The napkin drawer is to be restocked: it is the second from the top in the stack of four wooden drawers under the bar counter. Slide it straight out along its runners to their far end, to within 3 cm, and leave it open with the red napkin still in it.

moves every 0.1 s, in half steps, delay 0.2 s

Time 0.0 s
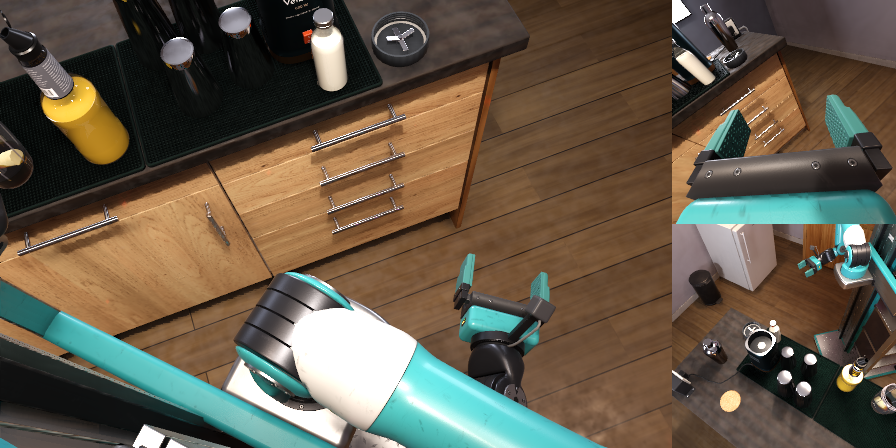C565 R538717326521520596596517476094e545649247

hold
R500504500
R500516500e500518500
R500534500e500534500
R500548500e500548500
R500556500e501558498
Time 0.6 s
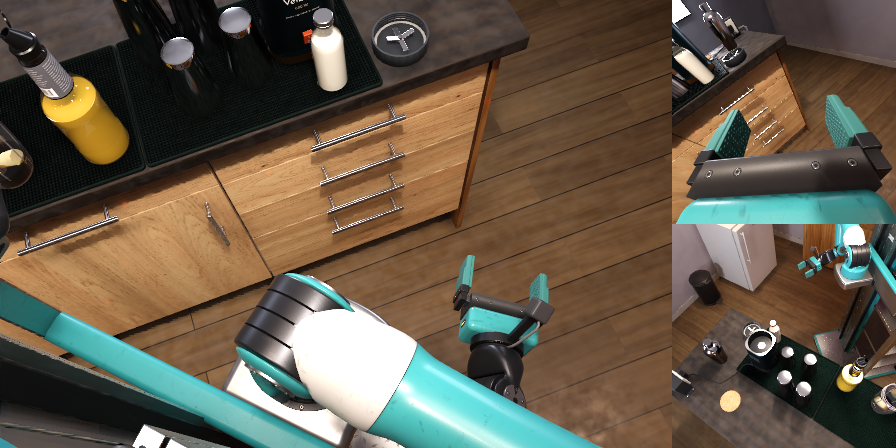C565 R538720326521520596596517476094e545653247

R500550500e501552498
R500542500e500542500
R500540500e500540500
R500538500e500538500
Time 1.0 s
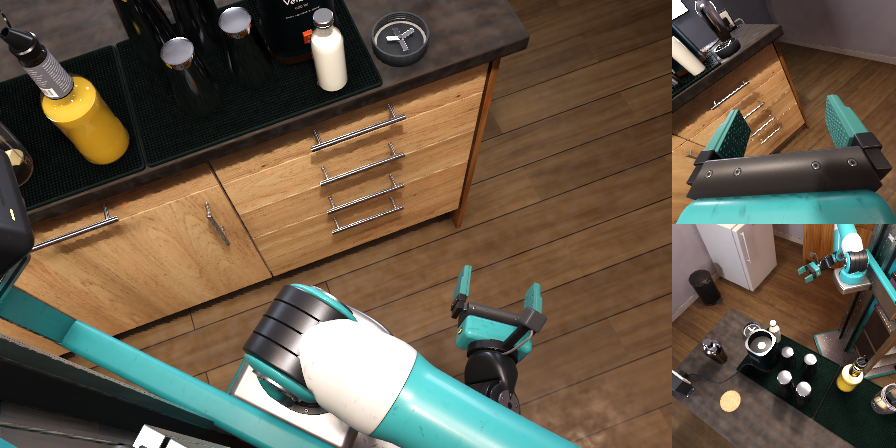C565 R538730326521519596596517476094e545661246

R500534500e500534500
R500530500e499530502
R500520500e497520501
hold
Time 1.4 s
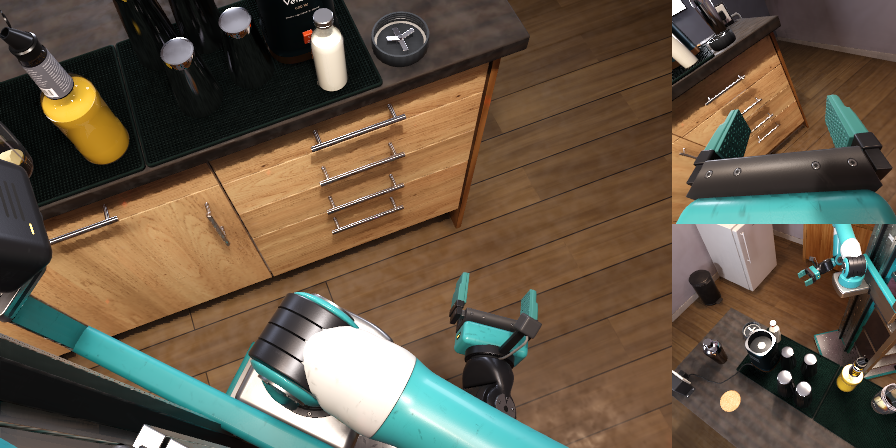C565 R538738326521520596596517476094e545671246

hold
hold
hold
hold
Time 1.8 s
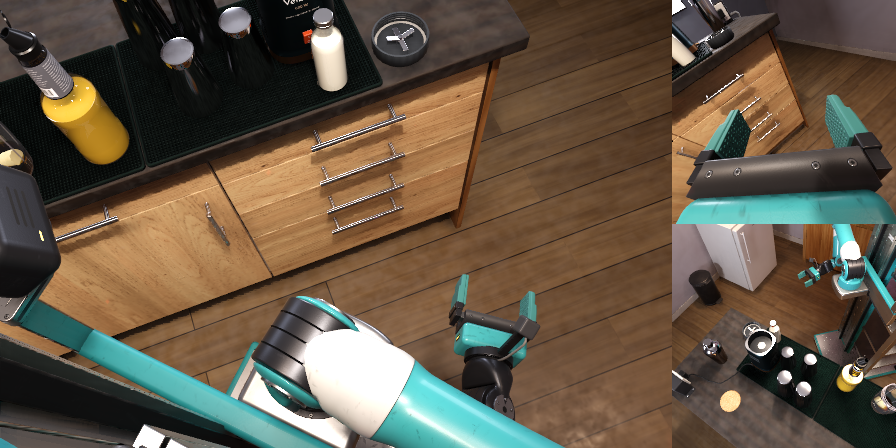C565 R538739326521520596596517476094e545671247

R496508514499496493500
R495516528499490487500
R492528546498484480500
R486534555497480475460
R482538560496478472460
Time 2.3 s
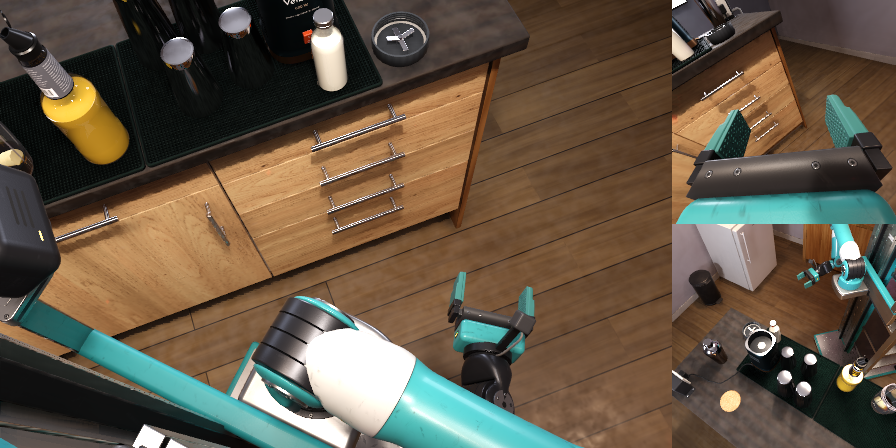C565 R538741329518519596597512479094e548674250

R479538561495478470465
R475540561495478470500
R474540558497478471500
R473540556498478469500
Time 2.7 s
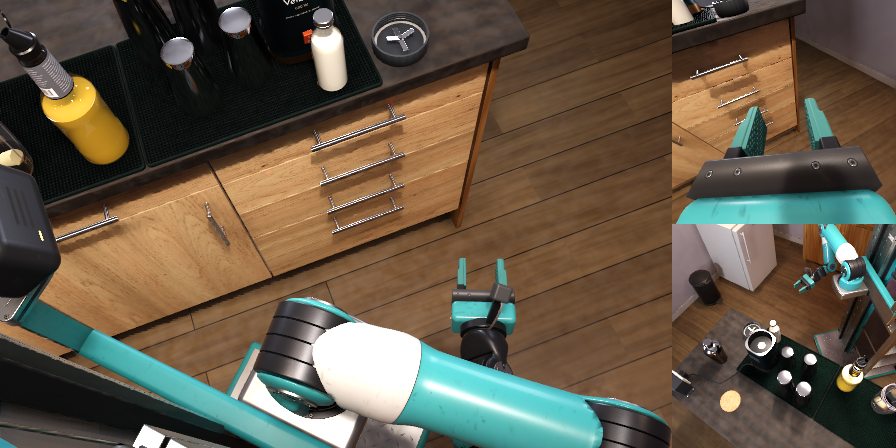C565 R535748341507519598600492494046e555682265

R472542558498478469500
R470540557497480471500
R467542558497480471500
R466542555498480469500
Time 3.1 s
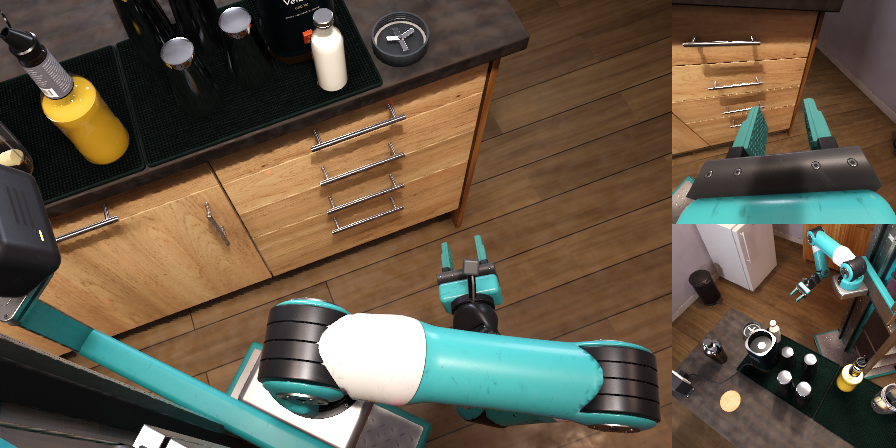C565 R529757353496521598595471510046e559690283

R465542553498480469500
R465540553498480469500
R463542554498478469500
R463540552500480470500
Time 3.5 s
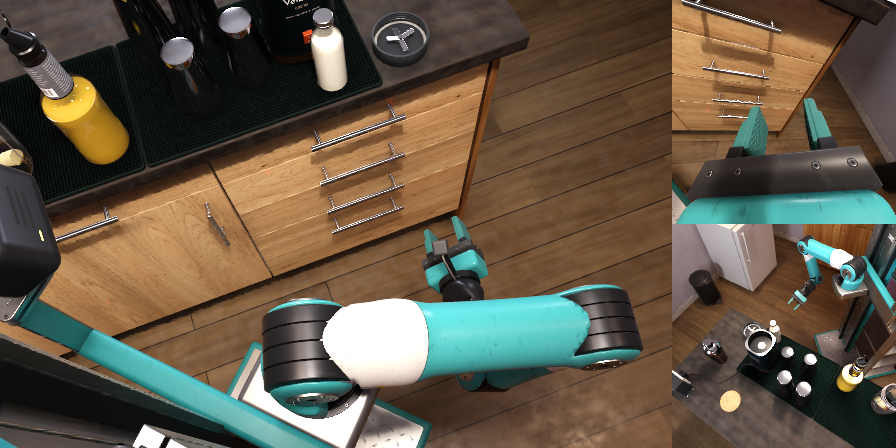C565 R522765365487524596584451524046e559696301

R463542552500480468500
R463540554500480468500
R460542555500480468500
R459540552500482468500
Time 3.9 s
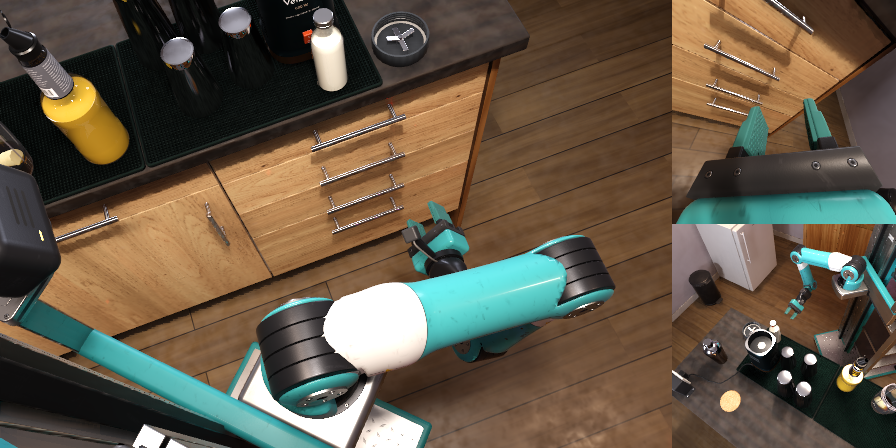C565 R515774376478529593566434536046e555701319

R460540550502482468500
R460538550502482468500
R459540552503482467500
R457540551503484467500
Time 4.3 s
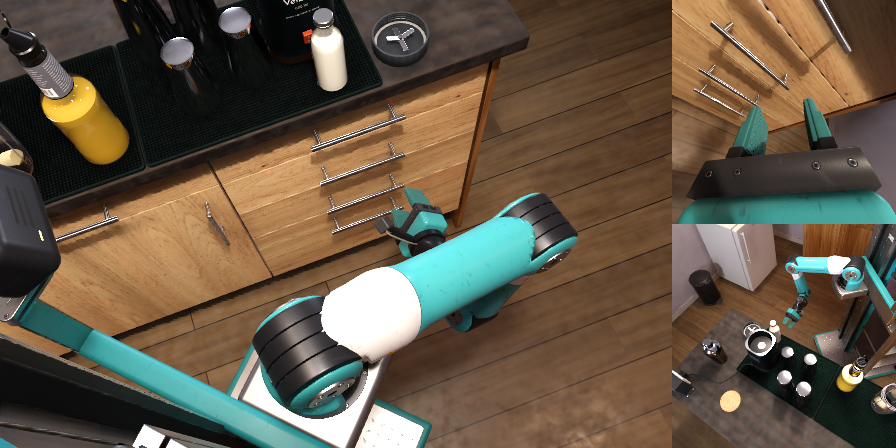C565 R506782387473534590544421543046e546705336

R457538551505484467500
R460534549505484467500
R460536549505484467500
R461534547504486469500
